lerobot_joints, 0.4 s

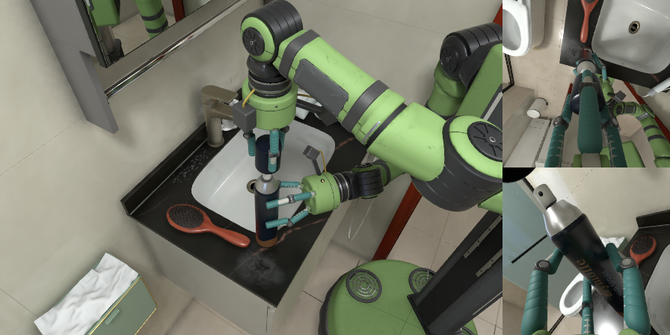R joints -8 10 -28 124 132 34 48, 513 -99 175, 100 8 -1, 8 -100 0, 69. L joints 105 -17 -79 37 -86 105 -124, 512 -109 327, 0 0 -100, -1 -100 0, 45. Torso joints 763. Camera 629 317 791, -13 -65 -75, -98 22 -1
{"right_j1.pos": -8.1, "right_j2.pos": 10.2, "right_j3.pos": -28.0, "right_j4.pos": 123.8, "right_j5.pos": 132.0, "right_j6.pos": 34.3, "right_j7.pos": 48.4, "right_grip.pos": 68, "left_j1.pos": 105.3, "left_j2.pos": -16.9, "left_j3.pos": -79.2, "left_j4.pos": 37.5, "left_j5.pos": -85.8, "left_j6.pos": 105.4, "left_j7.pos": -124.1, "left_grip.pos": 44, "t1.pos": 763.1}

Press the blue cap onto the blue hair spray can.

{"right_j1.pos": -8.2, "right_j2.pos": 10.2, "right_j3.pos": -28.0, "right_j4.pos": 123.8, "right_j5.pos": 131.9, "right_j6.pos": 34.3, "right_j7.pos": 48.4, "right_grip.pos": 59, "left_j1.pos": 101.1, "left_j2.pos": -14.6, "left_j3.pos": -80.8, "left_j4.pos": 43.6, "left_j5.pos": -86.9, "left_j6.pos": 102.2, "left_j7.pos": -121.0, "left_grip.pos": 36, "t1.pos": 763.2}
